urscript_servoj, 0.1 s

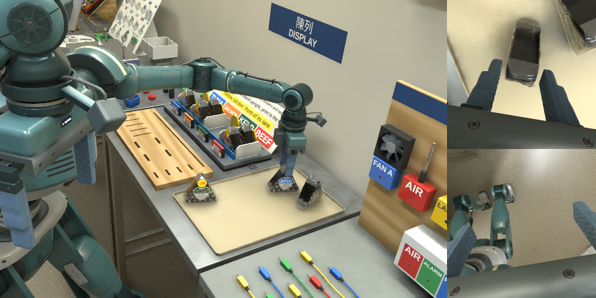R joints 166 57 -127 99 -49 115 -142, 324 -331 412, 0 0 -100, 0 -100 0, 110. L joints 77 55 -73 78 82 -95 46, 524 380 83, 0 0 -100, 41 -91 0, 44. Torso joints 382. Base. Camera 591 -670 725, -20 84 -50, 96 27 7
servoj([2.9042, 0.9982, -2.2181, 1.7194, -0.8507, 2.0107, -2.4853]) # right
rq_move(0) # right
servoj([1.3471, 0.9638, -1.2775, 1.3676, 1.4284, -1.6511, 0.8000]) # left
rq_move(154) # left
set_torso([0.382])
set_base([0.000, 0.000, 0.0000])

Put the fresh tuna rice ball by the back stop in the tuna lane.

servoj([1.3405, 0.9644, -1.2781, 1.3682, 1.4257, -1.6440, 0.7994]) # left
set_base([0.000, 0.000, -0.0005])
